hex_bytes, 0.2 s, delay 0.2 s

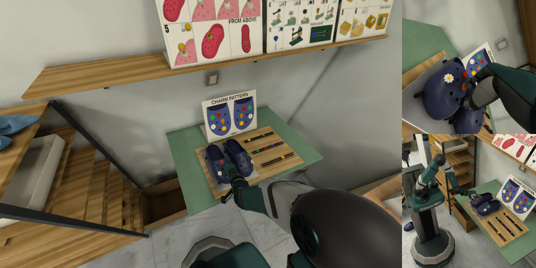R 154 685 314, 19 90 39, -30 -32 90, 16, tips 15 25 125, 15 69 125, 7 43 74. Base. Head 70 50. Camera 1618, 0 77 64, 100 0 0

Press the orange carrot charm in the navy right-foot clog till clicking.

8297D9853800800800D34800800800800800800800800800800800800800800
